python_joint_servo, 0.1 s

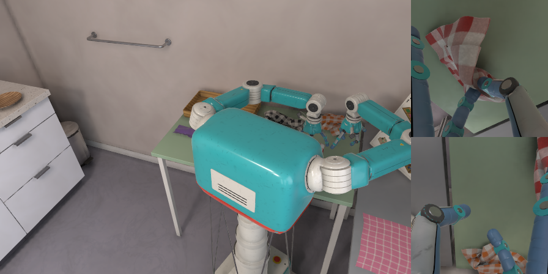R joints 80 50 -68 98 86 -88 -3, 494 -179 146, 8 2 -100, 40 92 5, 33, tips 0 -23 123, 90 0 114, 0 23 123, -96 0 108. L joints 87 15 -71 84 85 -92 -71, 413 -41 123, -1 0 -100, 91 41 -1, 0, tips 0 6 123, 84 0 118, 0 -7 121, -75 0 122. Torso joints 426. Base. Camera -696 -468 1095, 55 55 -62, 65 -75 -9
right.servo_j([1.390, 0.868, -1.190, 1.704, 1.496, -1.535, -0.050])
right.gripper.move(0.033)
right.move_thumb(0.000, -0.023, 0.123)
right.move_index(0.090, 0.000, 0.114)
right.move_middle(0.000, 0.023, 0.123)
right.move_ring(-0.096, 0.000, 0.108)
left.servo_j([1.513, 0.266, -1.234, 1.463, 1.479, -1.598, -1.239])
left.gripper.move(0.000)
left.move_thumb(0.000, 0.006, 0.123)
left.move_index(0.084, 0.000, 0.118)
left.move_middle(0.000, -0.007, 0.121)
left.move_ring(-0.075, 0.000, 0.122)
torso.move(0.426)
base.move(0.000, 0.000, 0.000)

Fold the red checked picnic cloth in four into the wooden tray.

right.move_thumb(0.000, -0.024, 0.123)
right.move_index(0.094, 0.000, 0.110)
right.move_middle(0.000, 0.022, 0.123)
left.servo_j([1.544, 0.278, -1.202, 1.490, 1.512, -1.635, -1.215])
left.move_thumb(0.000, -0.024, 0.094)
left.move_index(0.085, 0.000, 0.118)
left.move_middle(0.000, 0.032, 0.080)
